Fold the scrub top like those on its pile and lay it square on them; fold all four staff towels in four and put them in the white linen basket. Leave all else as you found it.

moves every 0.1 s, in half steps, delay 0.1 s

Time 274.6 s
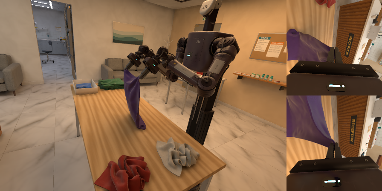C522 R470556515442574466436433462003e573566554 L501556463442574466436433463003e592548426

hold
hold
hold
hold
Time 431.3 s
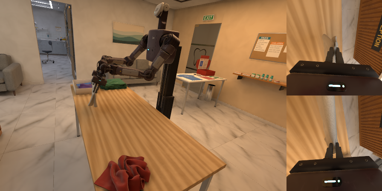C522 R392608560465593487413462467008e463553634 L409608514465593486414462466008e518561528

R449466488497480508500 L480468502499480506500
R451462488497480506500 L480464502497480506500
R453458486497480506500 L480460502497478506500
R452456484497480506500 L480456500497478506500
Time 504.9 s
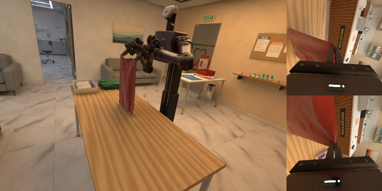C522 R453536571433561459448421467004e521570632 L488536517433562458448421467004e575524480

hold
hold
hold
hold
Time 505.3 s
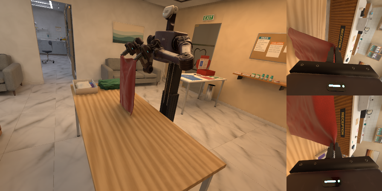C522 R454536571433561458448421467004e521570632 L488536517433562458448421467004e575524480

hold
hold
hold
hold
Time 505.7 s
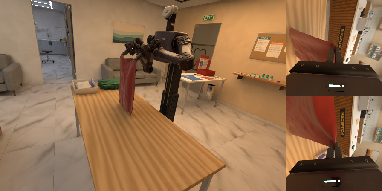C522 R453536571433561458448421467004e521570632 L488536517433562458448421467004e575524480

hold
hold
hold
hold
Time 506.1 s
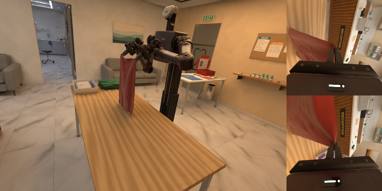C522 R454536571433561459448421467004e521570632 L488536517433562458448421467004e575524480

hold
hold
hold
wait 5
R498506500 L498508500
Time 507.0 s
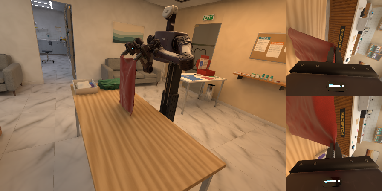C522 R453536571433561459448421467004e521570632 L488536517433562458448421467004e575524480

R494516499 L494516499
R488518495 L488518495
R483516491 L483514493
R479514488500500498500 L479514492
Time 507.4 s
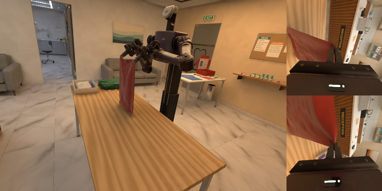C522 R451539570433561459448421467004e516570636 L485539515433562458448421467004e575527481

R475512486 L475512486e490538521
R470512483500500498500 L470512483500500498500e489554533
R466512481 L466512481e488562541
R464514481500500498500 L464514481500500498500e488566549
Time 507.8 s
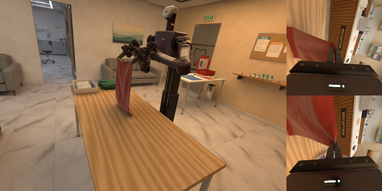C522 R445543565434563459447422467004e510569636 L479543512434563459447422466004e572538487

R464516481 L464516481e487570559
R464518479500500498500 L464518481500500500500e486572570
R466520481 L468520481500500498500
R481512490 L481514488
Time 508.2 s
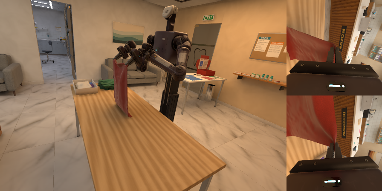C522 R438546561435564459446423466004e502567637 L472546507435564459446423466004e571549497

R496504498
hold
R506496501500500500500
hold
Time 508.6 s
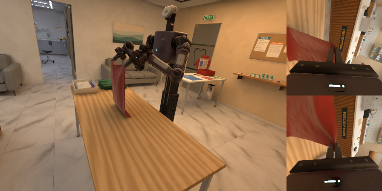C522 R435548560435564459446423466004e497566640 L469548505435564459446423466004e570553502

hold
hold
hold
hold
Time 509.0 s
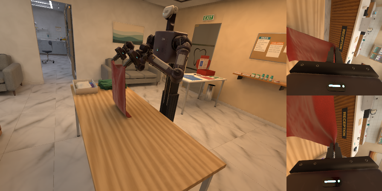C522 R435548559435564459446423466004e498566640 L469548505435564459446423466004e569553502

hold
hold
hold
hold
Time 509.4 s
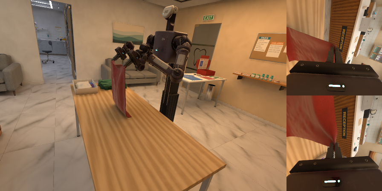C522 R435548559435564459446423466004e498566640 L469548505435564459446423466004e570553502

hold
hold
hold
hold
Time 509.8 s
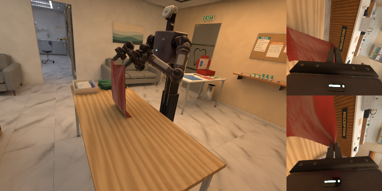C522 R435548559435564459446423466004e498566640 L469548505435564459446423466004e570553502

hold
hold
hold
hold
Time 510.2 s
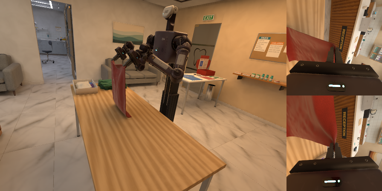C522 R435548559435564459446423466004e498566640 L469548505435564459446423466004e570553502

hold
hold
hold
hold
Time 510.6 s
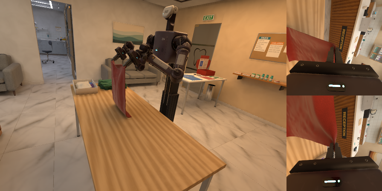C522 R435548559435564459446423466004e498566640 L469548505435564459446423466004e570553502

hold
hold
R487516491 L488514495
R474534482500500498500 L473532486
R464542483 L464542483502500498500
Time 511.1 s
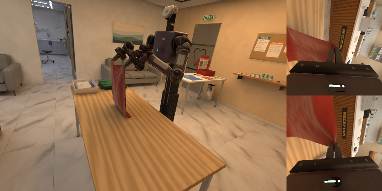C522 R433551558435564460446423466004e490563645 L467551504435564459446423466004e568559511

R464544483500500498500 L464544481
R464544481502500498500 L468546481500500498500
R468544479 L470546479
R468544477500500498500 L470544477
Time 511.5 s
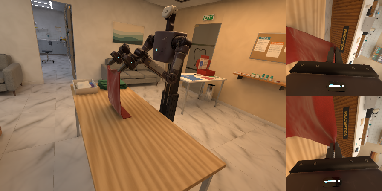C522 R426560554436566460445425465004e479555652 L459559500436566460444425465004e566567531

R466546477 L468546477500500500500
R464546475 L464546475502502498500
R464548475500500498500 L462548477e474492520
R464548475 L462548477e478492500
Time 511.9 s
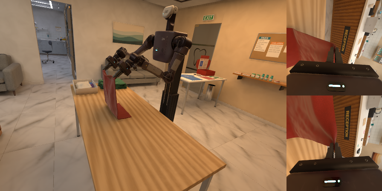C522 R416571548437566461444425465004e470546654 L451571494437567461443426464004e560567546

R463548473502500498500 L462548475500500500500e477492488
R463550473 L461548473502500498500e472490482
R463552473 L461550471e468486483
R461552473500500498500 L459552473e468484475
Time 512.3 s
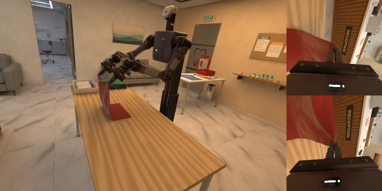C522 R407583542438568461442427464004e467544649 L441583488438568461442427464004e555565544

R461552473 L459552473e465480471
R461556473502500498500 L459554471502500498500e457476474
R463550473 L461550473
R478530484 L476528484
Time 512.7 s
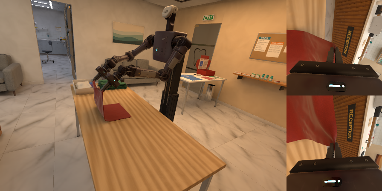C522 R398595536439569462441428463004e466543638 L432595483439569462442428463004e548561539

R496508496 L495506494
hold
hold
hold
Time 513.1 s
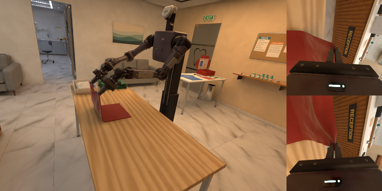C522 R395598535439569462442428463004e466543637 L429598481439569462442428463004e547560538

hold
L502500496
R502500496 L501498492
hold
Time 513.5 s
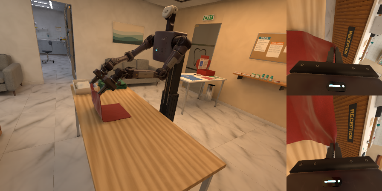C522 R395598535439569462441428463004e466543637 L430598481439569462442428463004e546560538

hold
L504498502
R502498502500500498500
hold
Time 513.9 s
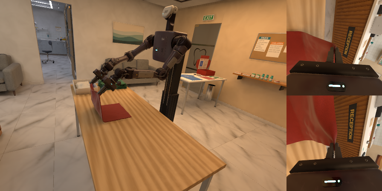C522 R396598535439569462441428463004e466543636 L430598480439569462442428463004e546560538

hold
R504498500
hold
hold
hold
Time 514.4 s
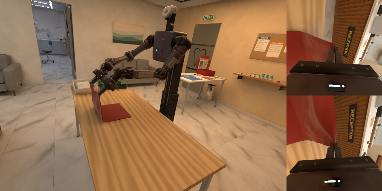C522 R395598534439570462441428463004e466543636 L429598480439569462442428463004e546560538

hold
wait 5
R521510510 L520510504502502498500
R540522519502500498500 L539522511502502496500
R546528522 L547528514
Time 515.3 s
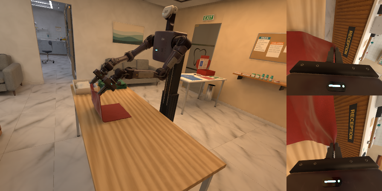C522 R398600536439570462441429463004e467545639 L432600481439570463441429463004e550562539

R546526520502502498500 L545528514502500498500
R544530522 L541530514
R540530523502502496500 L540532517502502496500
R540534523 L540534521
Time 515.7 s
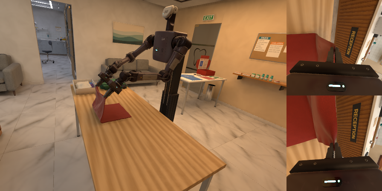C522 R408607540440571463439430463004e470548644 L441606484440571463439430462004e557566543

R540536523500500500500 L538534523500500500500
R540534523 L538536525
R540536525498500502500 L540538525498500502500e535510513
R540538525 L540538523e537510511
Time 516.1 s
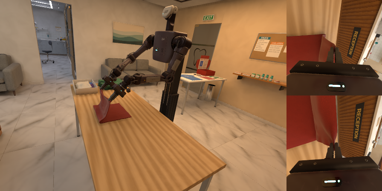C522 R415614545441572463439430463004e472549649 L448613488440572463439430462004e563568547

R540540523500500502500 L540540523
R538538523500500502500 L538538523
R538540523 L538540523500500502500
R538538523498500502500 L538540525
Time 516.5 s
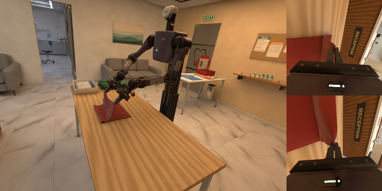C522 R424623550439570463440429463004e474551654 L457623494440570463440429463004e573570552

R538538523 L540540525498500502500
R538538523498500502500 L538538523
R536538521 L536538521
R534538521 L534538519498500502500
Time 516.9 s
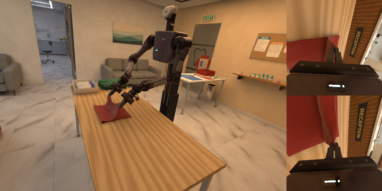C522 R431631555439569462441428464004e476552655 L465631498439569462441428464004e579571555

R534538521498502502500 L536540519
R536538521 L536540521498502502500
R538538521498500502500 L536536521e522498502
R536538523 L538538523498500502500e522498504
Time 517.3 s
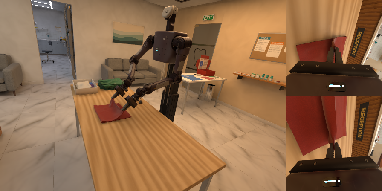C522 R439641560437568462442427465004e480555656 L473641503437568462442427465004e585570558

R540538523498500502500 L540538525e521498508
R543538526 L544538526
R543534526 L542534524
R530520517 L527520516
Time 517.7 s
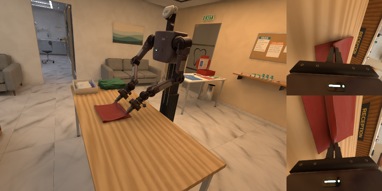C522 R448650565437567461443426465004e484558656 L482649509437567461443426465004e591570560

L510506505
hold
hold
hold
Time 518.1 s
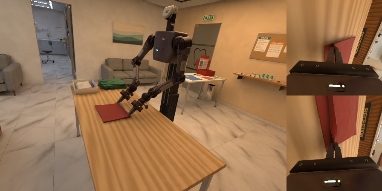C522 R450651566437567461443426465004e485559656 L484651510437567461443426465004e591570561

hold
L504496502
R504496502 L504496504
hold
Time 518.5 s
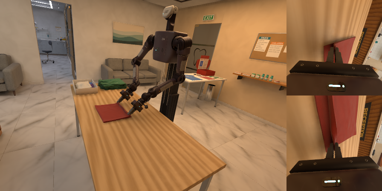C522 R450651566437567461443426465004e485559656 L484651510437567461443426465004e591570561

hold
hold
R503500506 L504500504
R503498510500500500514 L507498507500500502514
R505498508
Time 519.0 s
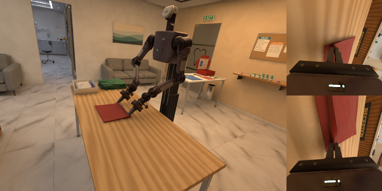C522 R450651567437567461443426465004e485558657 L484651511437567461443426465004e592569561

R504498504
hold
hold
hold
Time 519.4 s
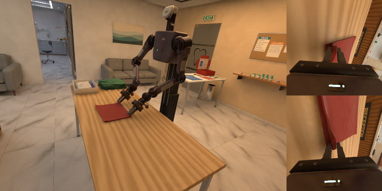C522 R451651568437567461443426465018e485558657 L485651511436567461443426465018e592569562

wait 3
L502500502
R504498502 L506500503
R517494511 L517496511
R530490519e497496510 L530490517
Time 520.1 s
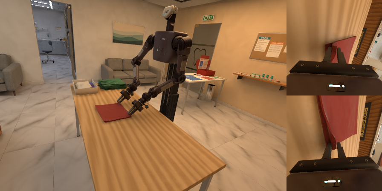C522 R451651568437567461443426465018e485558657 L485651512436567461443426465018e593569562

R536486523 L536484521
R532482519500500500522 L532480519500500498522
R519478510505500491500 L519476510505500491500
R506472503511500483500 L506472503511500483500
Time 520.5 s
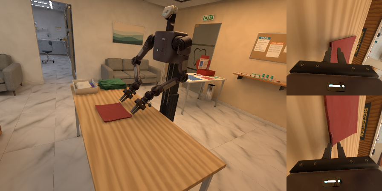C522 R458648573438568462442427464018e484556662 L492647516437568462442427465018e600567566

R498464498512500481500 L498466498512500479500
R498456496514500479500 L496456498512500479500e490504495
R498448496514500479500 L498448498514500481500
R498446498512500481500 L500448496512500481500
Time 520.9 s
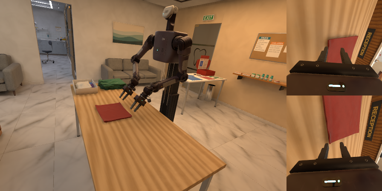C522 R457639572449580469432440458040e481552669 L491639516449580469432440458040e598567566

R500464500507500489500 L500466498507500487500
hold
L502498500
hold
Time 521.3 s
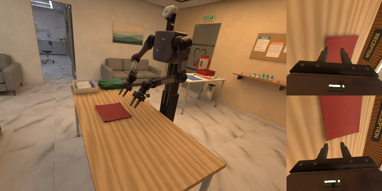C522 R457634572454585473428447456040e482552670 L491633515455585472428447456040e597568565

hold
hold
L502500500
R502500498 L502502498
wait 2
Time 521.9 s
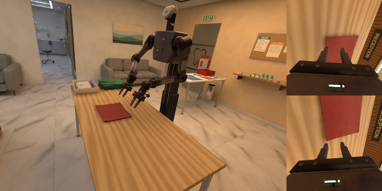C522 R457634572454585472428447456040e482552670 L491634515455585472428447456040e596568565

hold
R513490491499514494522 L488490499499514494522
R524480480497528488500 L472482498499528488500
R528478475497532484500 L467478495499532486500
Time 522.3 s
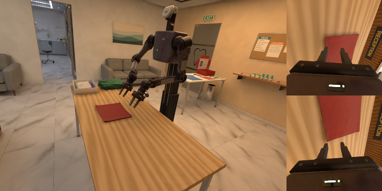C522 R459632570456586476421450464040e485555668 L488632515456587476421450464040e594569562

R528480475499532484500 L469478495499532486500
R528480477499534486500 L468478497497534486500
R526478478499534488500 L468478499497534486500
R526478478499532486500 L470478499499532486500
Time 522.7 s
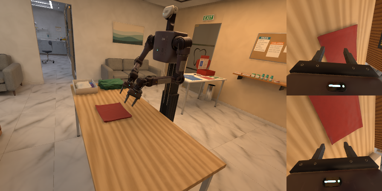C522 R464628565460590484411458483062e492561663 L481628514460590484411458484062e588570556

R526478480499532486500 L468476497499532486500
R528480479497534486500 L468478499497534486500
R526478478497534486500 L468478499497534486500
R526478478499532486500 L468478497499532486500
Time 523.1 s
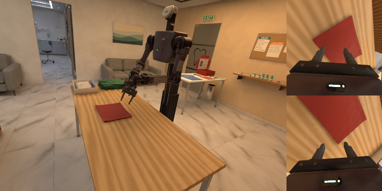C522 R470624560467594492406468508062e500566655 L474624514467594492406468508062e578571550

R526478478499532486500 L468478497499532486500
R528480477497532486500 L468478499499532486500
R526480478497532486500 L468478499497532486500
R526478478499532486500 L468476499497532486500
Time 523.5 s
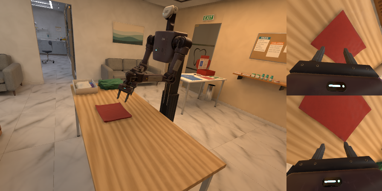C522 R476619554478597498408480534062e508569644 L465619513477597498408480534062e563568544

R526478478499532486500 L468476499499534486500
R526478478497532486500 L468478499499534486500
R526478478497534486500 L468480499497532486500
R526478478499534486500 L468478499497532486500
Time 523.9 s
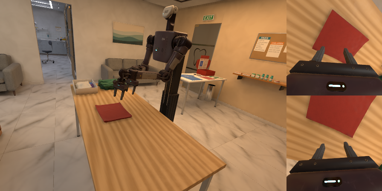C522 R481615549487599500416489554062e511569638 L458615512487599500417489554062e553564540

R526478478499532486500 L468476499497532486500
R526480480497532486500 L468476499499532486500
R524480482497530488500 L470480499499530486500
R517488488499518492500 L482486500497518492500
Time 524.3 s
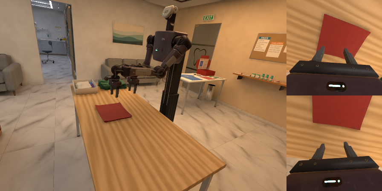C522 R486610544498600500432498573062e515569630 L451610511498600501432498573062e541556536

hold
hold
hold
hold
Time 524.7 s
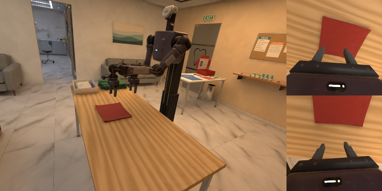C522 R487609543500600500436500576062e516569628 L449609511500600500435500576062e537553534

hold
R498500502 L500498502
hold
R500498504 L502498504
